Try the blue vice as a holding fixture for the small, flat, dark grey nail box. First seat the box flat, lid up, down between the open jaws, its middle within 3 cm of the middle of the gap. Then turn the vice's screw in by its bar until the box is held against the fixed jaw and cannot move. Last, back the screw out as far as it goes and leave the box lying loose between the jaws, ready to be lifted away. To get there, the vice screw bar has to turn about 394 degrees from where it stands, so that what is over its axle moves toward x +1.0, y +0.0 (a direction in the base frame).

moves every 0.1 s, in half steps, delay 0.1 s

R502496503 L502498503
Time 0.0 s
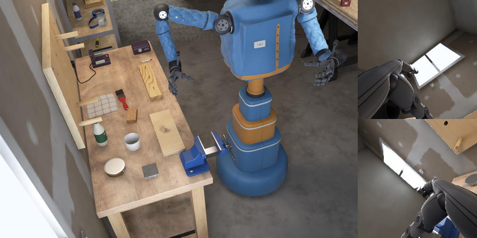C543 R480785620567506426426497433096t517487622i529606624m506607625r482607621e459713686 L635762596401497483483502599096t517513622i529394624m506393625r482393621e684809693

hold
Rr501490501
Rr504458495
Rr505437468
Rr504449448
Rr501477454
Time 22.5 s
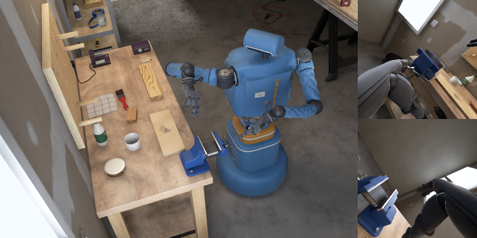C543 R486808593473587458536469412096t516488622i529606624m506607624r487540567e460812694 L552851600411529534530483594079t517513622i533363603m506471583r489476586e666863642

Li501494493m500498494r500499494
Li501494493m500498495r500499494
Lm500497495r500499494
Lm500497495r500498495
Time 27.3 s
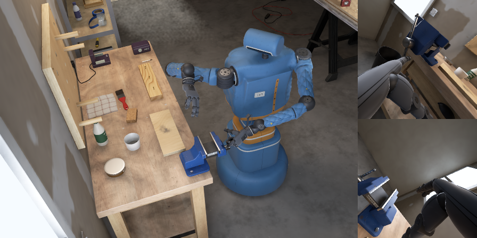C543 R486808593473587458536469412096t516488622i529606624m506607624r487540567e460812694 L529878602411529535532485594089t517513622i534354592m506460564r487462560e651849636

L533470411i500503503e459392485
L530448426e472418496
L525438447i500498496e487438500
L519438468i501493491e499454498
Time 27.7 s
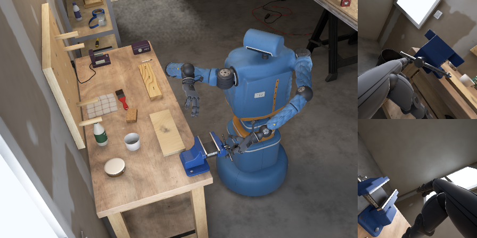C543 R486808593473587458536469412096t516488622i529606624m506607624r487540567e460812694 L534873587411529535531483593086t517513622i533361600m506460564r487462560e644828633

L514444485i501491489e506466498
L508456494e504476499
L504468502i500497497e503484500
L501478504i500502503e500492500
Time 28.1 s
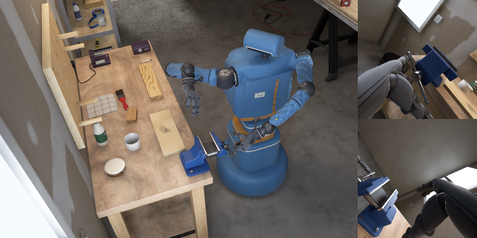C543 R486808593473587458536469412096t516488622i529606624m506607624r487540567e460812694 L536863584411529534530482594090t517513622i534352590m506460564r487462560e646819633

Li499507509e497500500
R502496503 L501490504i499511513
Li498512513
Li498512512
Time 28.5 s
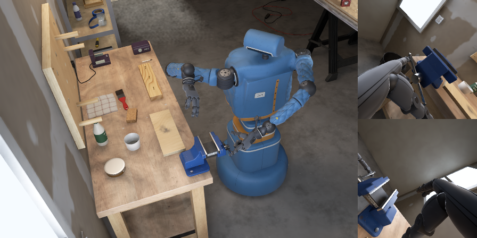C543 R486808593473587458536469412096t516488622i529606624m506607624r487540567e460812694 L537862583410529533528481594087t517513622i533359599m506460564r487462560e647818632

Li499509508
Li499505504
Li500499498
Li501495494
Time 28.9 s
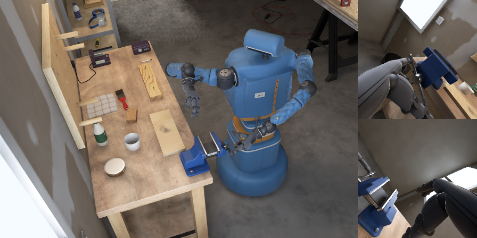C543 R486808593473587458536469412096t516488622i529606624m506607624r487540567e460812695 L537862583410529532528481594085t517513622i533362601m506460564r487462560e647818632

Li501492490
Li501493492
Li500497497
Li500501503
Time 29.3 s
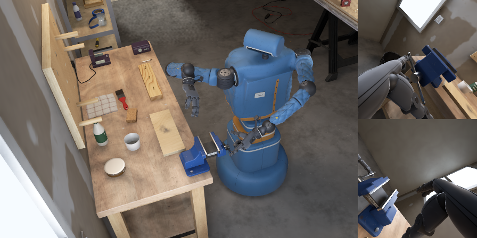C543 R486808593473587458536469412096t516488622i529606624m506607624r487540567e460812695 L537862584410529533529481594090t517513622i534354592m506460564r487462560e647819632

Li499505507
Li499508509
Li499509510
Li499508508
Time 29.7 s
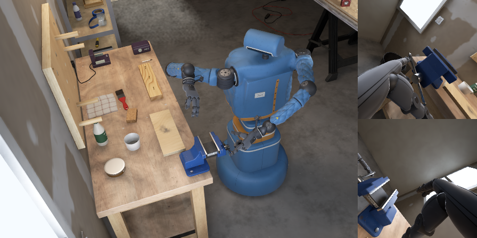C543 R486808593473587458536469412096t516488622i529606624m506607624r487540567e460812694 L537862583410529532528481594087t517513622i533359598m506460564r487462560e647819632

hold
Li500503503
Li500501499
Li500498497
Li500496495
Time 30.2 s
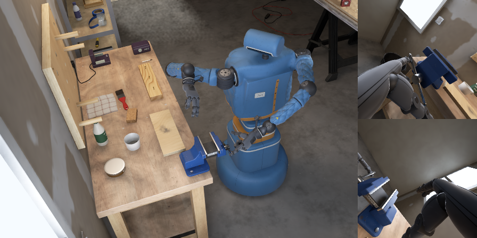C543 R486808593473587458536469412096t516488622i529606624m506607624r487540567e460812695 L537862583410529533528481594087t517513622i533359598m506460564r487462560e647819632

Li501496496
Li500499499
Li500502503
L498492504i499504506
Li499505507
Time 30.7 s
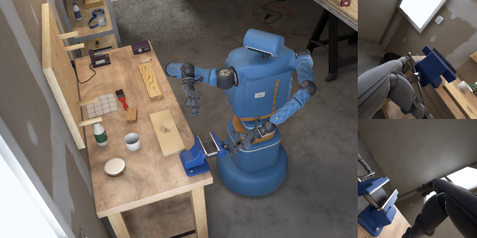C543 R486808593473587458536469412096t516488622i529606624m506607624r487540567e460812694 L537862584410529533529481594088t517513622i534356595m506460564r487462560e647819632

L493512508i499507508
L488540511i499507508e486550501
L483564528i500502501e491574502
L484576542i500497496e501582504
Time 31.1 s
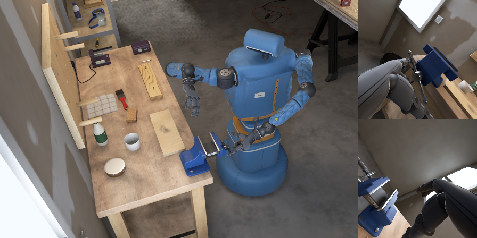C543 R486808593473587458536469412096t516488622i529606624m506607624r487540567e460812694 L536866584410529533529483594086t517513622i533362602m506460564r487462560e646823632

L480562564i501494493
L476536582
R501496504 L477498589i501495493
L479466585i500499498e520538507
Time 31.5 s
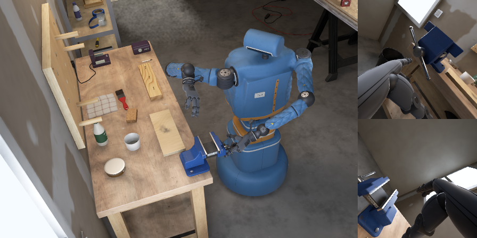C543 R486808593473587458536469412096t516488622i529606624m506607624r487540567e460812694 L530879599410529534530483594088t517513622i533357596m506460564r487462560e650842634

L486436568i500499498e518522504
L495414551e517504500
L504394522i501495492e514476492
L512390486e512438486
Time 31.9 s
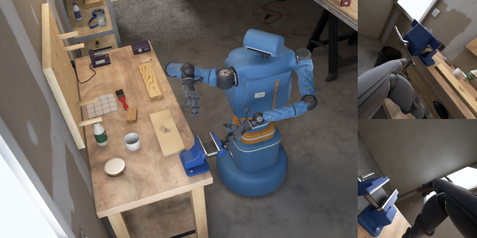C543 R486808593473587458536469412096t516488622i529606624m506607624r487540567e460812694 L528865611410529533529481594088t517513622i533357597m506460564r487462560e655844634

L517418455e508416484
L519454438e502426489
L522480432i501495492e498444494
L525496429i501495492e496474498
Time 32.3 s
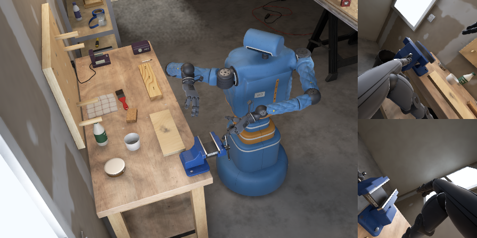C543 R486808594473586458536469412096t516488622i529606624m506607624r487540567e460812694 L531852604411529535531483594088t517513622i533357596m506460564r487462560e656832632

L528512427i501495492e494526502
L529528429e490568507
L524556442e482584513
L513586460e473584520
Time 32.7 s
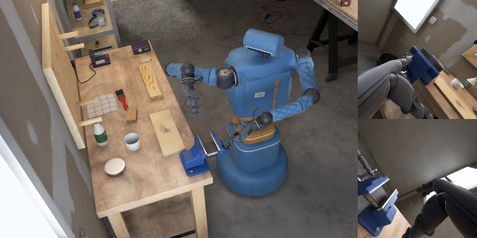C543 R486808593473587458536469412096t516488622i529606624m506607624r487540567e460812694 L535854590411529535532484593088t517513622i533357597m506460564r487462560e654836632

L501600492e477572522
L492600526i501495492e487554520
L484578549i501495492e497532512
L482550563i501495492e504514505
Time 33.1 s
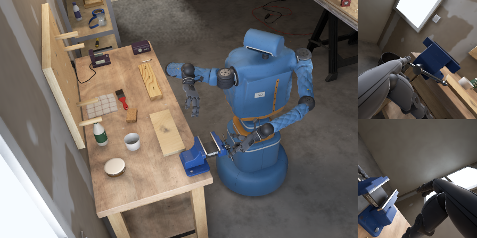C543 R486808593473587458536469412096t516488622i529606624m506607624r487540567e460812694 L535874589410529533530486594091t517513622i534352589m506460564r487462560e651851637

L480528570e505522506
L480502577504502499500i500502503e506546518
R502496503 L478476584i499509515e502556526
L478444581i498511517e499534518
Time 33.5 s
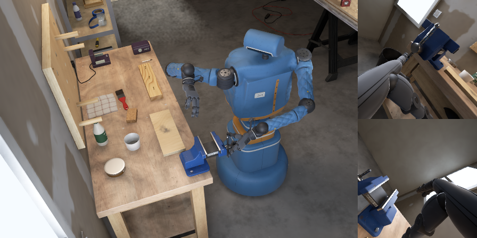C543 R486808593473587458536469412096t516488622i529606624m506607624r487540567e460812694 L532878601410530533529483594093t517513622i535346579m506460564r487462560e653860641

L481414572i498511517e501490494
L489396546i498512516e507436470
L500386510492506503500i498513515e514394455
L510402470i498514514e515376456
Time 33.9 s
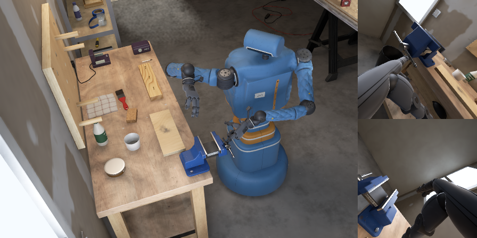C543 R486808593473587458536469412096t516488622i529606624m506607624r487540567e460812695 L531862610410529533528480594087t517513622i533358598m506460564r487462560e656852637

L521438427e511388467
L530476406i500497497e502428483
L534506405i502485486e496476495
R500496503 L534536415i502485486
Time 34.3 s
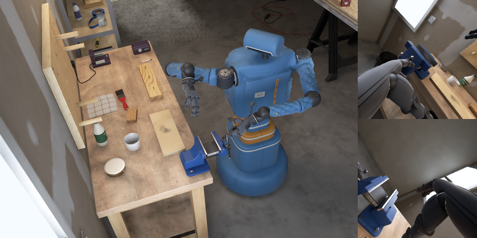C543 R486808593473587458536469412096t516488622i529606624m506607624r487540567e460812694 L534852596411529535531483594081t517513622i532372610m506460564r487462560e656837633

L524572435i502486485
L514596462i502487484
L500604503i502488484
R501498502 L491596532i501490486
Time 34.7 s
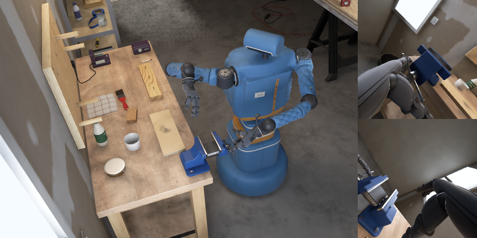C543 R486808593473587458536469412096t516488622i529606624m506607624r487540567e460812694 L537866586411529534532486594089t517513622i534355593m506460564r487462560e652851637

L485570554i500497496e500532513
L484542559i499506510e502530513
L488520541i498511517
Li498511517
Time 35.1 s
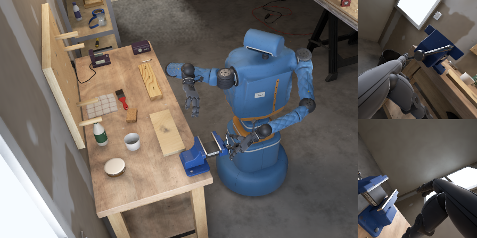C543 R486808593473587458536469412096t516488622i529606624m506607624r487540567e460812694 L535878594410529533530485594093t517513622i535347581m506460564r487462560e653856639

L497500512i498513516
Li498514514
Li499510510
L496500515i499506504
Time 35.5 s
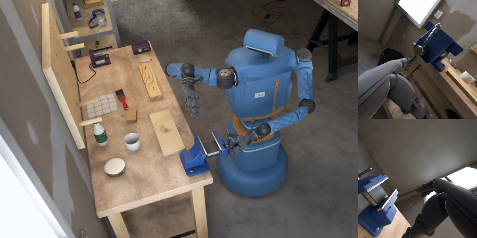C543 R486808593473587458536469412096t516488622i529606624m506607624r487540567e460812694 L534879595410529533530484594086t517513622i533361600m506460564r487462560e653857639

L490498540502502499500i500497497
L482490566i501491490
L478464578i501490488
L480434577i501494491e501504502
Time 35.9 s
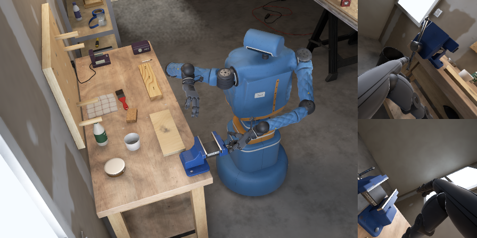C543 R486808593473587458536469412096t516488622i529606624m506607624r487540567e460812694 L532878603411530534529483594089t517513622i534354592m506460564r487462560e654863642

L490406557i500500501e511452474
L501388532i499505508e516412458
L510390490i499506509e516396458
L516408451i499511513e513392463
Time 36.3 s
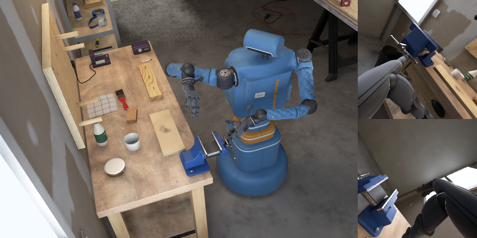C543 R486808593473587458536469412096t516488622i529606624m506607624r487540567e460812694 L532863611410529534528479594090t517513622i534352590m506460564r487462560e657855638

L526448418i499511512e511408474
L533482403i499508508e502454489
L534522405i500497497e491508502
L530558416i501493492
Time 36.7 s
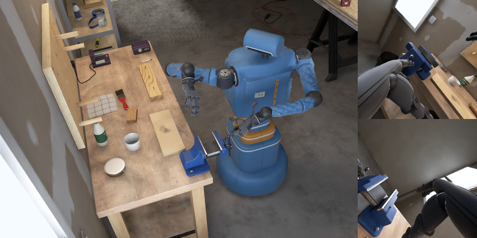C543 R486808593473586458536469412096t516488622i529606624m506607624r487540567e460812694 L537851595411529535531483594080t517513622i532372611m506460564r487462560e658840633

L517590445i501491491
L501608482i501488489
L486606525i502486485
L482590556i502487484
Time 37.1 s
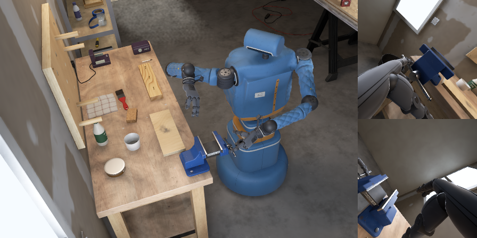C543 R486808593473587458536469412096t516488622i529606624m506607624r487540567e460812694 L539868587410529533531486594087t517513622i533360599m506460564r487462560e654853637

L481556572i501490484
L481526582i500497496e506530515
L479500583i499508512e504544522
L477474579i499510517e499538518
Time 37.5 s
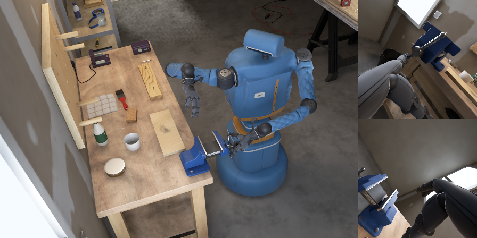C543 R486808593473587458536469412096t516488622i529606624m506607624r487540567e460812694 L535878598411530533530485594094t517513622i535345577m506460564r487462560e656858639

L477458569e494520512
L480448557i498512517e493498500
L485450544i498512516e497478490
L487460532i498513516e500470483
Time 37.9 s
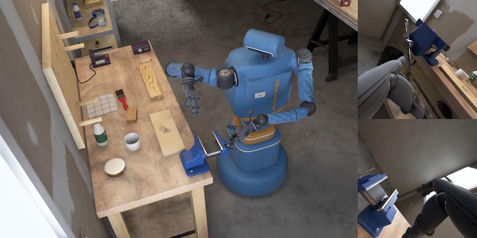C543 R486808593473587458536469412096t516488622i529606624m506607624r487540567e460812695 L533873609410529532527481594091t517513622i534351587m506460564r487462560e656865643

L491474522i498513514e501472484
L497486512i499512511e502480489
Li499506505
Li500497497
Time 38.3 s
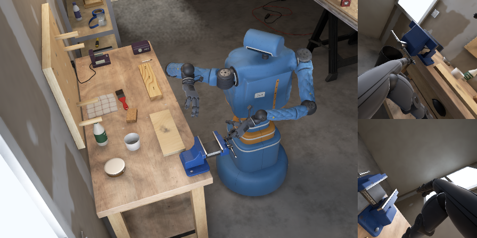C543 R486808593473587458536469412096t516488622i529606624m506607624r487540567e460812694 L532868612410529533529481594083t517513622i532366605m506460564r487462560e657861641

Li501491491
L499492506i501488487
L514504502i502488485
L531514502i502489485
